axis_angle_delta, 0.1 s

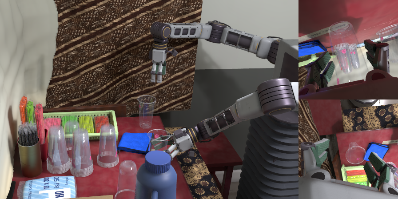R 639 -298 258, -1 0 -100, 38 93 0, 100. L 704 67 73, 90 0 -43, 1 100 0, 88. Camera 993 1323 930, -17 -89 -43, -98 17 4

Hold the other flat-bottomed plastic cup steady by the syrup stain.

right position: 0.0 0.1 0.0
left position: 0.0 0.1 -0.1
